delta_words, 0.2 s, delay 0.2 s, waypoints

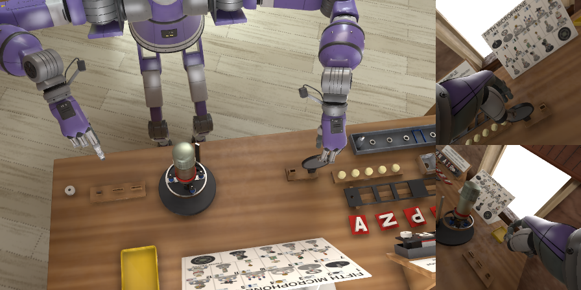R -313 904 473, 10 98 -19, 48 -21 -85, 0, tips 33 78 95, 29 109 121, 5 40 64, -10 38 59. L 323 990 501, -1 100 0, -14 -1 99, 24, tips 15 -28 124, 24 -66 125, 6 -67 125, -10 -40 66. Base. Camera 1147, 2 89 46, 100 -3 0

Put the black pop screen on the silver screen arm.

R right 0 tipaway 0t500500500i500501500m500500500r500499501 L right 6 down 5 tipaway 0 close 3t500498500i500500500m500502500r500500500 B501500500
